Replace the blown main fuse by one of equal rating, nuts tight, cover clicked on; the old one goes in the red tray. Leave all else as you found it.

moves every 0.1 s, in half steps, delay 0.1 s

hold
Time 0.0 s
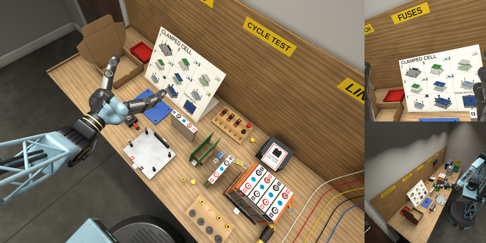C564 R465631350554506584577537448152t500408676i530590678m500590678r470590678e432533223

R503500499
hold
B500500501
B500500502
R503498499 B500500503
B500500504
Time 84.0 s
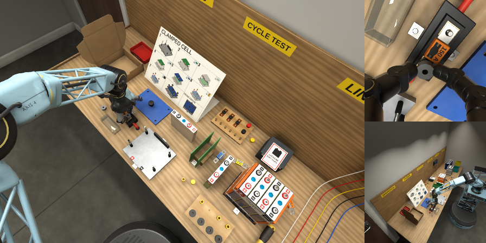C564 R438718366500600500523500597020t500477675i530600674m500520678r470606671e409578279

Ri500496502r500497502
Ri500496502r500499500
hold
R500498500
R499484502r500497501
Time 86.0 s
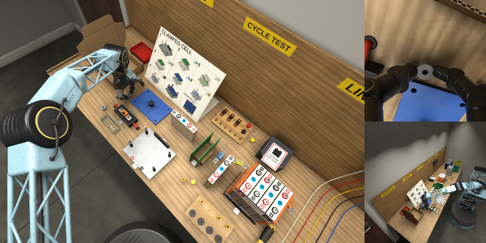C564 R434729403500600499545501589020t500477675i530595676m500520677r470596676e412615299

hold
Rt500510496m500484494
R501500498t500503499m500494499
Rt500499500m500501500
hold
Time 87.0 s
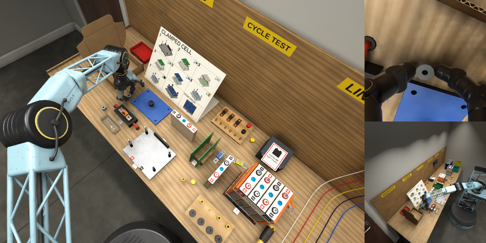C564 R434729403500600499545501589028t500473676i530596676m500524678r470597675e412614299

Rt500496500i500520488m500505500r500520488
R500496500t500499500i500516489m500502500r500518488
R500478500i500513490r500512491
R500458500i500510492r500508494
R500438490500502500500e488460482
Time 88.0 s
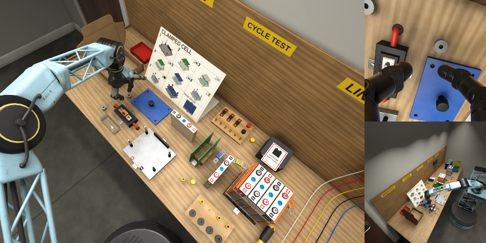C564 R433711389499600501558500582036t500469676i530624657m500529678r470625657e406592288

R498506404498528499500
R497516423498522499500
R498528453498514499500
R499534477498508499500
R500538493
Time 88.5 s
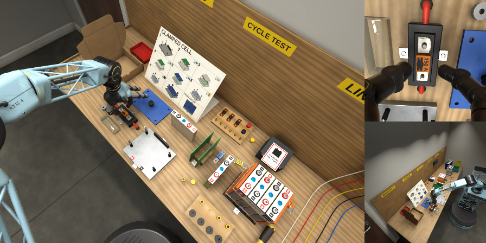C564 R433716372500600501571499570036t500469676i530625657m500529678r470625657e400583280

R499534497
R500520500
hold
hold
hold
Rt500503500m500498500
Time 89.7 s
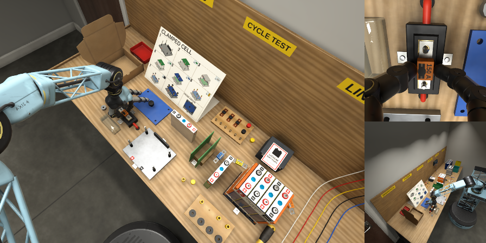C564 R433721372500600500572500569022t500476676i530625657m500522678r470625657e400586282

Rt500510496i500493506m500485494r500493506
Rt500511497i500493506m500484494r500493506
Rt500511496i500492506m500484494r500492506
R500498500i500492506r500492506
R500494500i500492506r500492506
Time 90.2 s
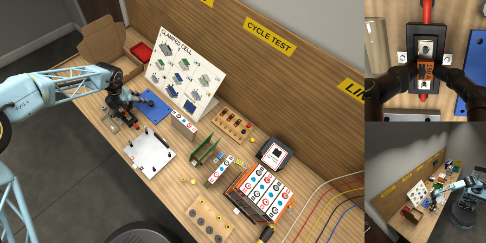C564 R433721372500600500572500569019t500478675i530616664m500520677r470616664e400586282

R500488500t500510497i500492505r500492505
R500480500i500492505r500492505e495494494
R501472498i500493504r500492505e494490491
R503450499i500492504r500492505
R506426499
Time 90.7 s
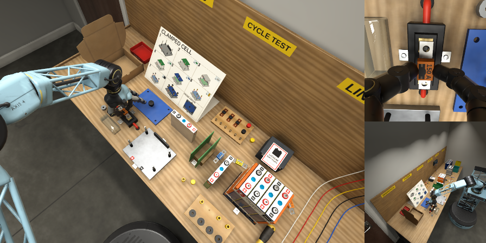C564 R433716372500600500572500569018t500478675i530605672m500520677r470604672e400582280

R512402496i500494503
R523392491499498502500i500494503
R542390485
R560396480498498499500
R577412476498496499500
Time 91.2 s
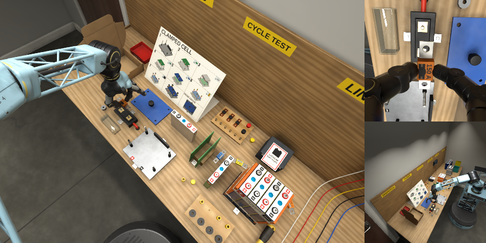C564 R440689369500600500572500570018t500478675i530596676m500520677r470599675e405569270

R592428471e542466478
R605448468499496502500e545474485
R610464464499494502500
R615480463500494500500
R617492464498496499500
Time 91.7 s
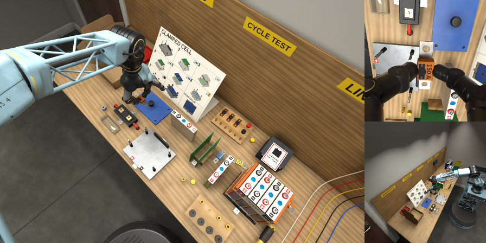C564 R467674361499600500568500573018t500478675i530595676m500520677r470599675e418561265

R617498464498496499500
R617500464500494500500
R618500462501494498500
R614504462501496498500
R599510469500496500500
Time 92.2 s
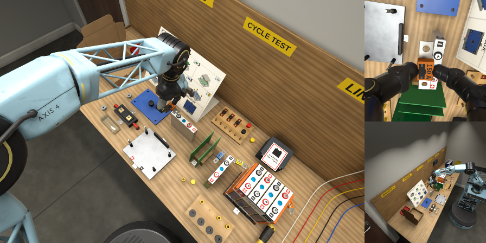C564 R499673351500600500565500576018t500478675i530595676m500520677r470599675e434561266

R584516473
R559522482499498497500e527514514
R534524489499498497500e513512513
R513516495e504508508
Re501502503
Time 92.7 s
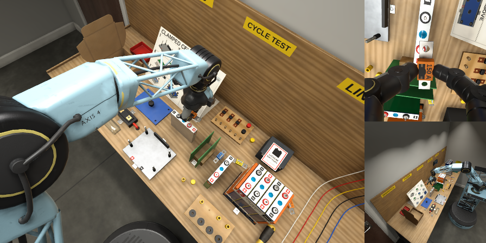C564 R516678346500600500563500578018t500478675i530595676m500520677r470599675e442564269

hold
hold
hold
B504500500
B511500500
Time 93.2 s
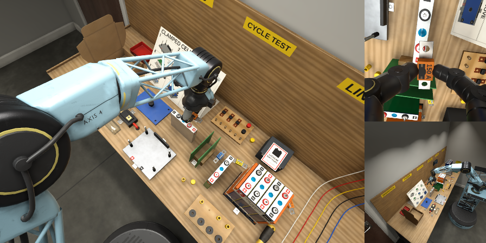C564 R516679345500600500563500578018t500478675i530595676m500520677r470599675e441563270

R499500502 B520500500
B528500501
B535500501
B542500500
B548500500
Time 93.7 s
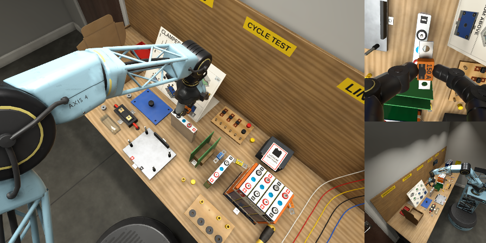C564 R506679355500600500563500578018t500478675i530595676m500520677r470599675e430563281

B554500500
B559500500
B564500500
B567500501
B570500501
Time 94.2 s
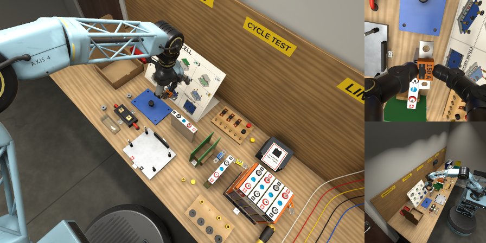C564 R481679380500600500563500578018t500478675i530595676m500520677r470599675e407563304

B571500500
B572500500
B572500500
R500498500502500501500 B571500500
B568500500
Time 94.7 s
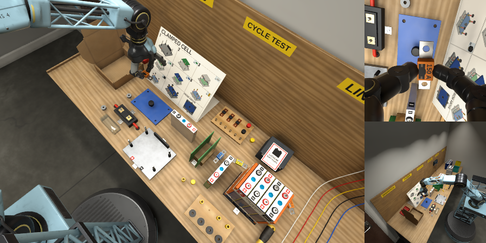C564 R457679405500600500563500578018t500478675i530595676m500520677r470599675e380563331

B565500501
B562500501
B557500500
B551500500
B545500500
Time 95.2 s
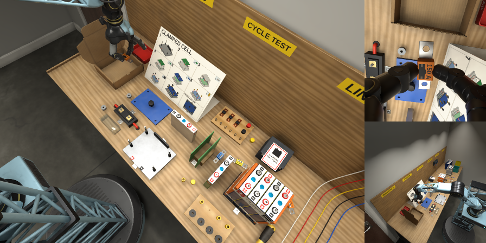C564 R433679429500600500563500578018t500478675i530595676m500520677r470599675e358563354

B538500500
B531500500
B523500500
B515500500
hold
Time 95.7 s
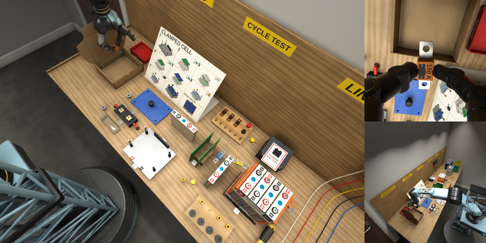C564 R421679441500600500563500578018t500478675i530595676m500520677r470599675e347563365

hold
hold
hold
hold
hold
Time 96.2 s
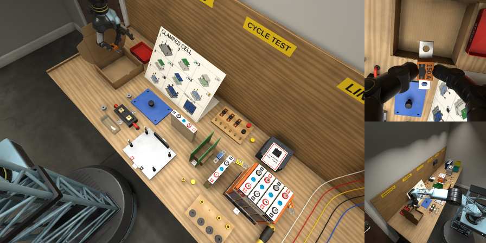C564 R421679442500600500563500578018t500478675i530595676m500520677r470599675e347563365

R504480505500496500500
R511462512500488500500
R528456529500468500500
R547464552500450500500
R564478573500432500500
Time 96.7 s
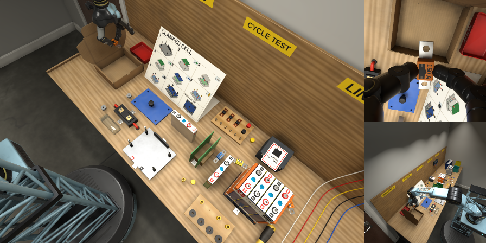C564 R425671446500600500549500587018t500478675i530595676m500520677r470599675e353565366

R573490584502420501500
R571496580502420501500
R560500575502428501500
R549500570503436499500
R538500568503444499500
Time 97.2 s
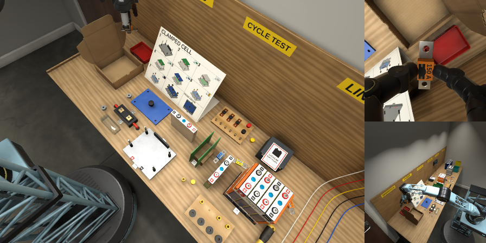C564 R442669467500600499482500598018t500478675i530595676m500520677r470599675e375585377

R527504563501452498500
R514518551500464500500
R506534538502474501500
R504560527503482499500
R500586522503486499500
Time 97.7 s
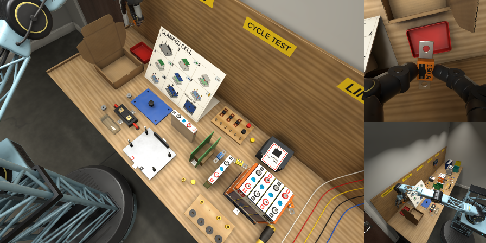C564 R448674481500600499448500586018t500478675i530595676m500520677r470599675e386605383

R498612518500490500500
R501624513500492500500
R503616507e494542515
R501598503503498499500
R497574501
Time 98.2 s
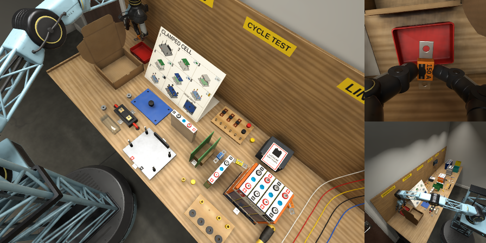C564 R448704484500600499442500581018t500478675i530595676m500520677r470599675e386618388

R500552500
R500526500
hold
hold
hold
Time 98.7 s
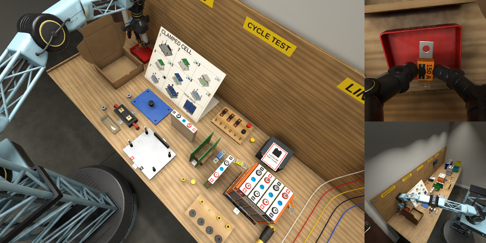C564 R448713484500600500442500581018t500478675i530595676m500520677r470599675e386620389

hold
R502510494500514500500
R504520491500530500500
R507530490498538499500
R507536490498538499500
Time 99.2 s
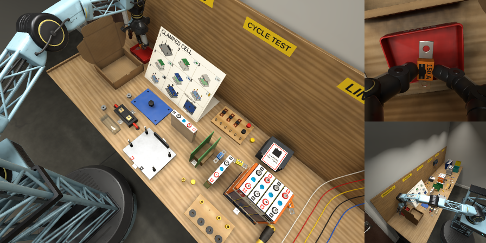C564 R448716483500600500454500589018t500478675i530595676m500520677r470599675e386621389

R505542493500526500500t500511496m500485495
R501544496500512500500
R501538498
R500530500
R500516500
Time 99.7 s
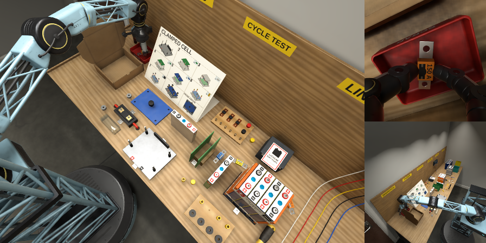C564 R449727482500600499469501595018t500479675i530595676m500520677r470599675e386626390

hold
hold
hold
R500500500
R499504497
R499506497502502501500
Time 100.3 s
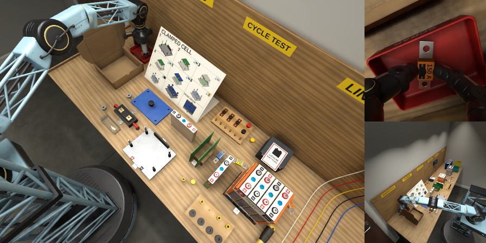C564 R449729482500600500469500595018t500479675i530595676m500521677r470599675e386626390

R500500500500500500500
hold
R499500502500500500500
hold
hold
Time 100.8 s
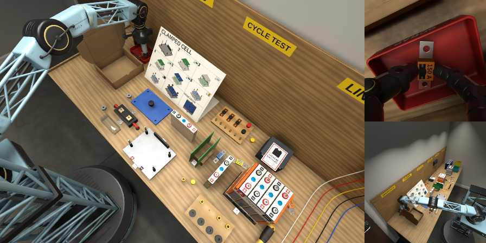C564 R449728482500600500469500595018t500479675i530595676m500521677r470599675e386626390

hold
R499500497t500506498m500489497
Rt500501499m500497499
R498500499500498500500t500499500m500501500
R500500500
Rt500499500m500501500
Rm500501500
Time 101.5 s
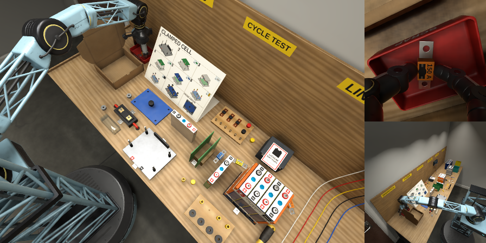C564 R449728482500600500468500595022t500477675i530595676m500522678r470599675e386626390

Rt500496500m500504500
Rt500496500m500505500
Rt500496500
Rt500498500
Rm500502500
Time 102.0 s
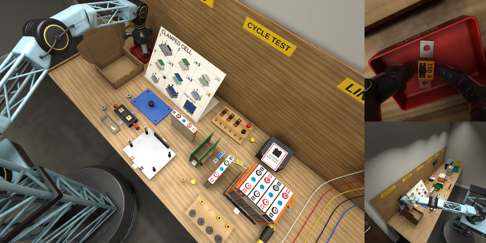C564 R449728482500600500468500595030t500473675i530595676m500526678r470599675e386626390

hold
hold
hold
R500480500t500498500i500510495m500502500r500508495
R500458500i500517491r500514491
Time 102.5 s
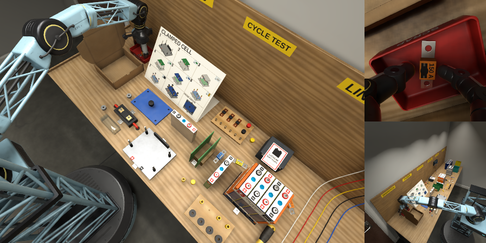C564 R449727482500600500468500595032t500473675i530596676m500528678r470600674e386625390

R499432497t500498500i500523486m500501500r500515490
R498414492500502500500i500519487m500499500r500516489
R498394482t500499500i500511492r500513490
R498380472500502500500i500507494
R499376463500504500500i500504496r500504496
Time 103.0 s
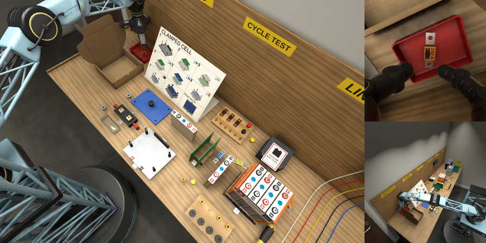C564 R449703478500600501469500595034t500471675i530621660m500528678r470621660e383608386

R498378457500506500500i500503497r500505496
R500382451499506502500i500502498
R505386443499508502500e480422462
R522396430497516501500r500501499e485428458
R536410420497522501500e495434455
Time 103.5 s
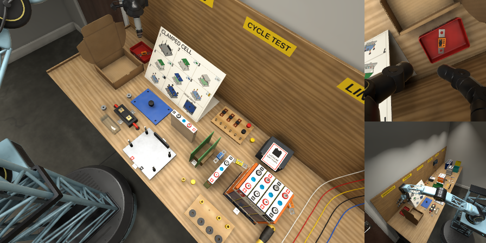C564 R451672464500600501477499597034t500470675i530624657m500528678r470625657e378584375

R553428408499528502500
R564444403499534502500
R570458402497536501500
R572470402498538499500
R578480401498538499500
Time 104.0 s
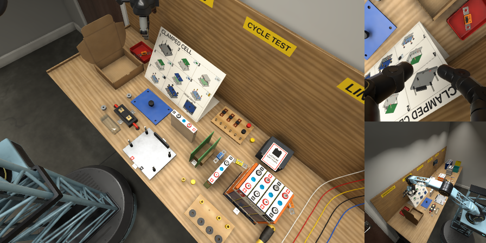C564 R468658438500600501508499600034t500470675i530624657m500528678r470625657e381571363

R581486400500540500500
R582492401499540502500
R582496401497540501500
R582496401498540499500e534504482
R581498403498540499500e536506483
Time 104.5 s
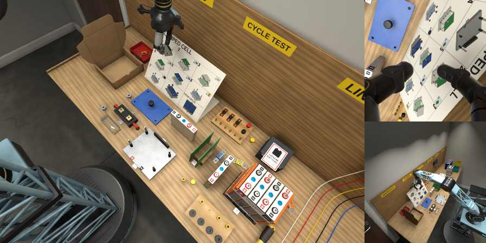C564 R490655412500600500545500590034t500470675i530624657m500528678r470625657e390569355

R581498403500540500500e542510481
R584498402500540500500
R585498401498540499500
R584496402498540499500
R582498401500540500500
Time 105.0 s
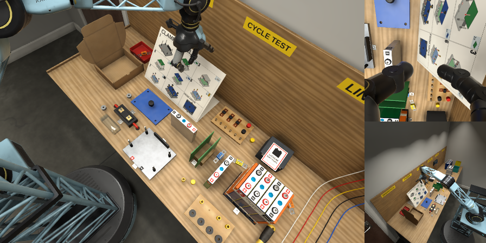C564 R512655385500600500575500567034t500470675i530624657m500528678r470625657e403573349

R581498403500540500500
R574496413498538499500
R564498425498532499500
R551498440501524498500
R536498454501518498500
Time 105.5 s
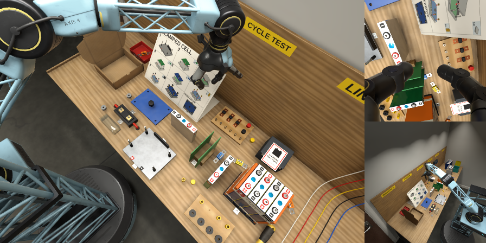C564 R531654363500600500592500540034t500470675i530624657m500528678r470625657e417579341

R519498476
hold
R500500500
hold
hold
B496500500
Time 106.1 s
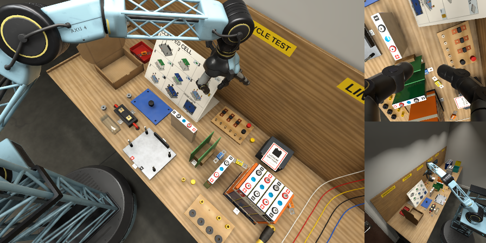C564 R534654360500600500593500536034t500470675i530624657m500528678r470625657e419580340

B489500500
B480500500
B472500500
B465500500
B458500500
